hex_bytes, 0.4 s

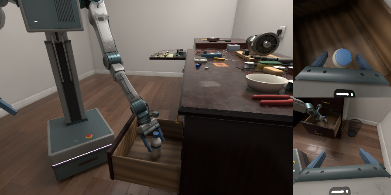R -499 260 456, 76 65 -8, 3 -16 -99, 110. L 37 535 638, 42 82 -38, -68 0 -73, 90. Camera 975, -1 40 92, 100 2 0

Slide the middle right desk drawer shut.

8008008008008008000008177FC7BF8008008002DA
